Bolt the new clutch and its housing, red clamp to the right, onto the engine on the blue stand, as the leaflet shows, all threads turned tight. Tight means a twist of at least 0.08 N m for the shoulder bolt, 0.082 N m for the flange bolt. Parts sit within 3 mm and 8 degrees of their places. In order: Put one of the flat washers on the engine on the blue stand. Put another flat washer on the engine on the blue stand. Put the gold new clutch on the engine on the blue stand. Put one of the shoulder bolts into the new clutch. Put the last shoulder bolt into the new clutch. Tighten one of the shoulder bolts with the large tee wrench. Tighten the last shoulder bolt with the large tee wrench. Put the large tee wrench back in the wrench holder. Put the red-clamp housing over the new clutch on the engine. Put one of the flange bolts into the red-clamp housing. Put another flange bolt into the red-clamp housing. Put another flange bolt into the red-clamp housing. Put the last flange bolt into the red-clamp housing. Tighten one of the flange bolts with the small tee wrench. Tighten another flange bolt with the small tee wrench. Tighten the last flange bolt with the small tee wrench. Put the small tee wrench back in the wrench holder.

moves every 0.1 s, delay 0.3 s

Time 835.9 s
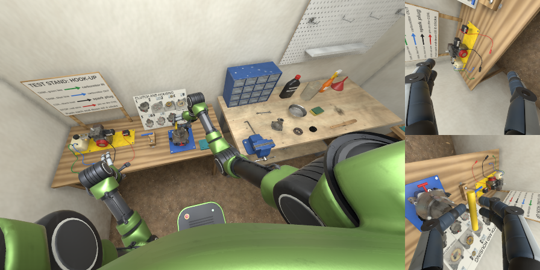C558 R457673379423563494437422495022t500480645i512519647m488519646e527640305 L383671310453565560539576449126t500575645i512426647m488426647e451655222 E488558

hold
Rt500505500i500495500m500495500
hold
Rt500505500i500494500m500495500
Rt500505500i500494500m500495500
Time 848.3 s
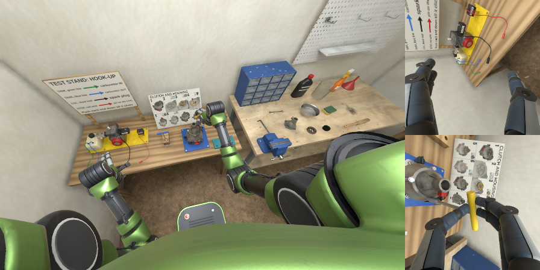C558 R492671396451557566465418546008t500488644i512512646m488512646e539650289 L383671310453565560539576449126t500575645i512426647m488426647e451655222 E488558

hold
R499500499500508500500
R497500499500517500500
R495500499500527500500
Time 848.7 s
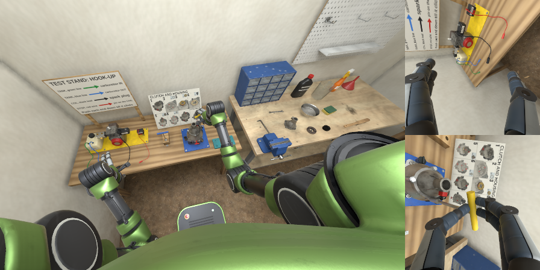C558 R492671396451557566465418546008t500488644i512512646m488512646e539650289 L383671310453565560539576449126t500575645i512426647m488426647e451655222 E488558

R494500500500534500500
R494500501500541500500
R493500503500547499500
R493500504500551499500
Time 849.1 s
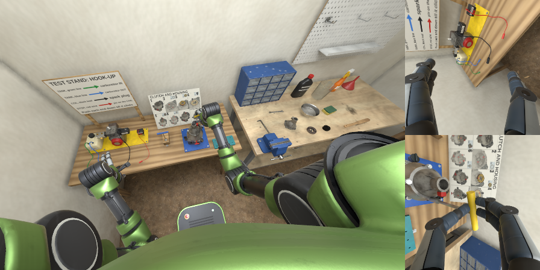C558 R492672396466558574476418552008t500488644i512512646m488512646e538650288 L383671310453565560539576449126t500575645i512426647m488426647e451655222 E488558

R494500506501553500500
R496500506501553500500
R497500507501553500500
R499499507500553500500
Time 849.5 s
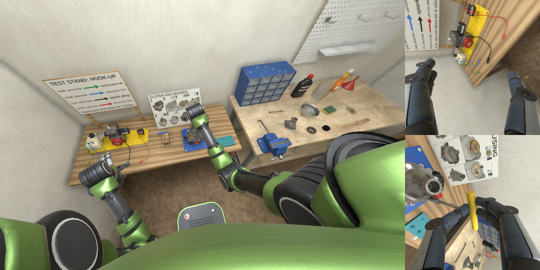C558 R490672399510558581505418557008t500488644i512512646m488512646e530648291 L383671311453565560539576449126t500575645i512426647m488426647e451655223 E488558

R500499507500552500500
R502499506500547501500t500522489m500478489
R503499505500541501500
R503499503500531501500
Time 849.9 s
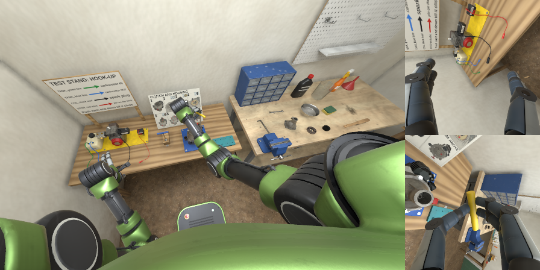C558 R490672401560557556540418540008t500488644i512512646m488512646e514634307 L383671311453565560539576449126t500575645i512426647m488426647e451655223 E488558

R503499501500521501500
R502499499500512501500
R502499499
hold
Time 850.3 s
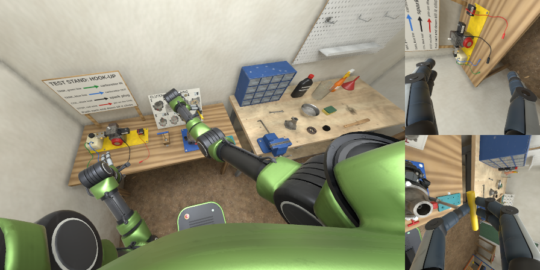C558 R491672402577557530552418522008t500488644i512512646m488512646e508621317 L383671310453565560539576449126t500575645i512426647m488426647e451655222 E488558

hold
hold
hold
hold
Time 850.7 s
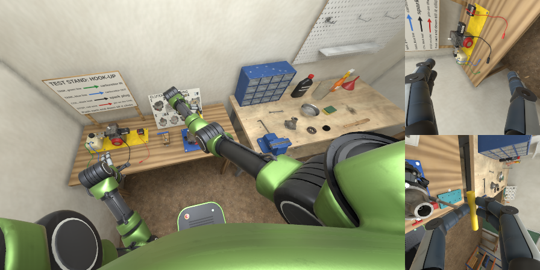C558 R491672402578557524554418518008t500488644i512512646m488512646e506616321 L383671310453565560539576449126t500575645i512426647m488426647e451655222 E488558

R502499499
hold
R502500499
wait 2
Rt500517492i500482491m500483492
Rt500506498i500494498m500494498
Rt500499500i500501500m500501500
Rt500498500i500502500m500502500
Rt500497500i500503500m500503500
Rt500496500i500503500m500503500
Rt500493501i500507500m500506500
Ri500505500m500505500
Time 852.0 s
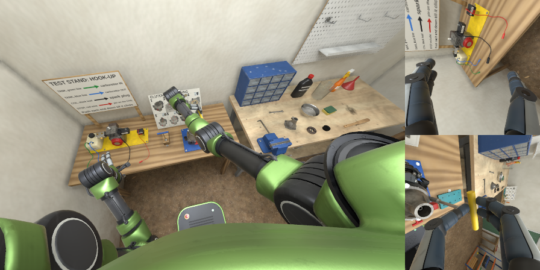C558 R492672402578557524555418518012t500486645i512514647m488515647e506616321 L383671310453565560539576449126t500575645i512426647m488426647e451655222 E488558

hold
hold
hold
R499496497501500500500
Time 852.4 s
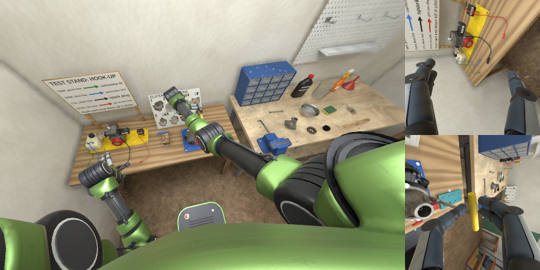C558 R492672402578557524555418518023t500480645i512520647m488520646e506616321 L383671310453565560539576449126t500575645i512426647m488426647e451655222 E488558

R495494496
R492489495
R492485494501498501500
R494477495500496501500
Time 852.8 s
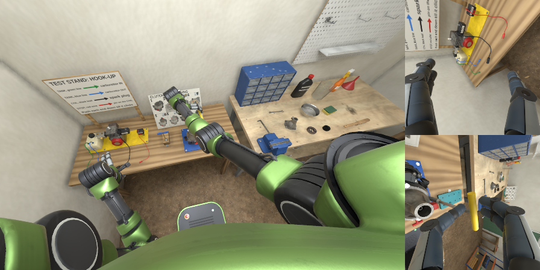C558 R491671402578557524555418517026t500478646i512521647m488521647e506616321 L383671310453565560539576449126t500575645i512426647m488426647e451655222 E488558

R497471495500493501500
R500470494500486500500
R502475492500477500500
R504485488500465500500
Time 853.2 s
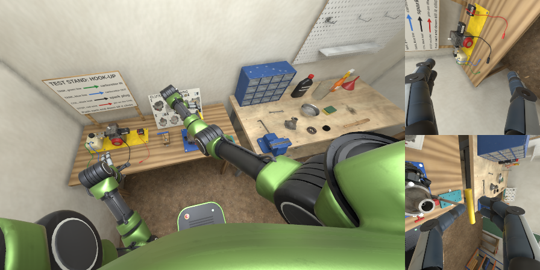C558 R488666401577558527555418519026t500478646i512521647m488521646e506618319 L383671310453565560539576449126t500575645i512426647m488426647e451655222 E488558

R506493486500454500500
R509498484500444499500
R511499484500438499500
R514499485500435499500
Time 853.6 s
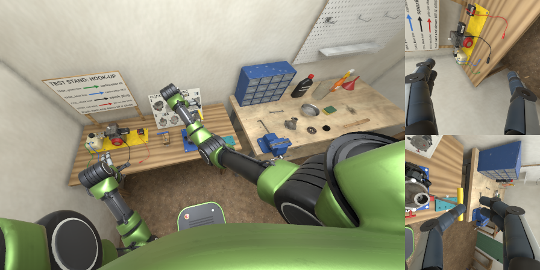C558 R488658399565559548548419534026t500478646i512521647m488521647e510627312 L383671310453565560539576449126t500575645i512426647m488426647e452655222 E488558

R516500488500434499500
R517500491500433499500
R518500494500433499500
R518499497501433500500
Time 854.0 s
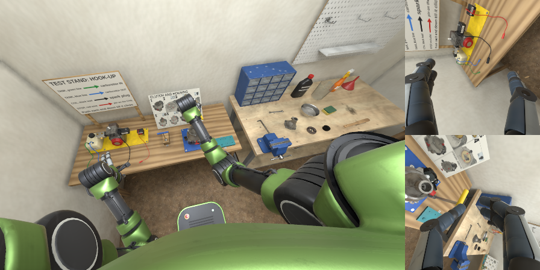C558 R490658395518559579513419557026t500478646i512521647m488521647e524644296 L383671310453565560539576449126t500575645i512426647m488426647e451655223 E488558

R518499500501433500500
R517499504500433500500
R516499507500433499500
R514499510500434500500
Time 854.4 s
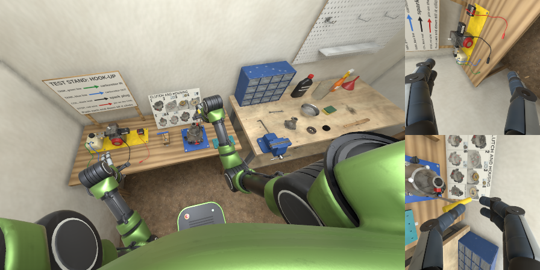C558 R495659394450559564464419546026t500478646i512521647m488521647e539649292 L383671311453565560539576449126t500575645i512426647m488426647e451655223 E488558

R512499511500436500500
R510503510500445500500
R507507508501457500500
R504514504501472499500
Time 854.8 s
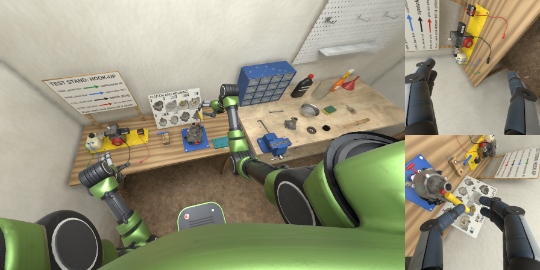C558 R498659395421559518443419513026t500478646i512521647m488521647e542643304 L383671311453565560539576449126t500575645i512426647m488426647e451655222 E488558

R502519501501483499500
R500521499500491499500
R498521499500494500500
R494518498
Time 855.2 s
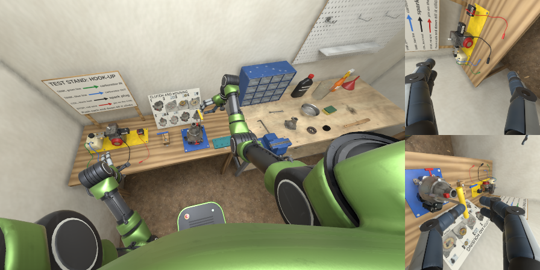C558 R501662397422559479443419485026t500478646i512521647m488521647e543631320 L383671310453565560539576449126t500575645i512426647m488426647e451655222 E488558

R491515497
R491510496
R492507496
hold
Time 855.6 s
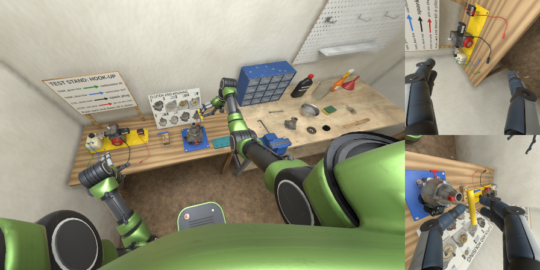C558 R500669397423559474445419481026t500478646i512521647m488521647e542629323 L383671310453565560539576449126t500575645i512426647m488426647e451655222 E488558

hold
R500500498
hold
hold
